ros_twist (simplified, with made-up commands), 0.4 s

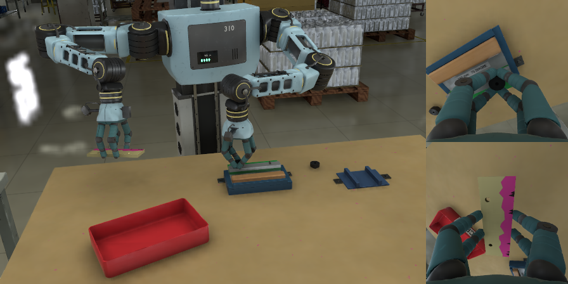R 334 -390 910, 23 -9 -97, -81 53 -24, 43, tips 18 -30 131, 19 30 131, -19 30 131, -19 -30 131. L 408 -54 842, 0 1 -100, -65 -76 -1, 0, tips 19 6 130, 19 -7 131, -19 -8 131, -19 8 131. Base. Camera 1438 -458 1412, -87 28 -42, 32 94 -5

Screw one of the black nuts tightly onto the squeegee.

right_twist: {linear: {x: 0.000, y: 0.000, z: 0.000}, angular: {x: 0.00, y: 0.00, z: 0.00}}
right_gripper: {position: 0.029}
right_thumb: {thumb_x: 0.000, thumb_y: 0.000, thumb_z: 0.000}
right_index: {index_x: 0.000, index_y: 0.000, index_z: 0.000}
right_middle: {middle_x: 0.000, middle_y: 0.000, middle_z: 0.000}
right_ring: {ring_x: 0.000, ring_y: 0.000, ring_z: 0.000}
left_twist: {linear: {x: 0.001, y: -0.001, z: 0.001}, angular: {x: -0.01, y: 0.02, z: -2.07}}
left_gripper: {position: 0.000}
left_thumb: {thumb_x: 0.000, thumb_y: -0.007, thumb_z: -0.003}
left_index: {index_x: 0.000, index_y: 0.009, index_z: -0.003}
left_middle: {middle_x: 0.000, middle_y: 0.007, middle_z: -0.005}
left_ring: {ring_x: 0.000, ring_y: -0.011, ring_z: -0.006}
cmd_vel: {linear: {x: 0.000, y: 0.000}, angular: {z: 0.000}}
